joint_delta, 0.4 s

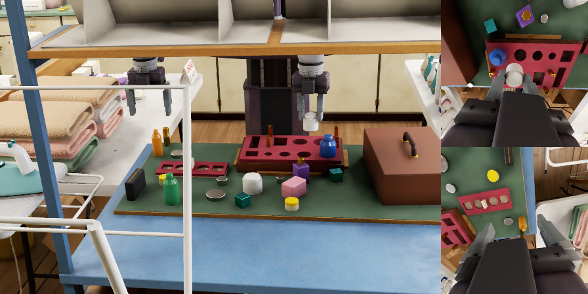R joints 16 38 16 92 0 34 -16, 471 -308 192, 0 0 -100, 0 -100 0, 94. L joints -8 31 27 99 -1 23 -1, 430 140 164, 0 0 -100, -16 -99 0, 41. Torso joints 836. Base. Camera 1955 171 750, -90 -17 -40, -16 98 -6

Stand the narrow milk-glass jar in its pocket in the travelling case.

R500494515490500499500500 L434512555583508353509492 T502 B500500500
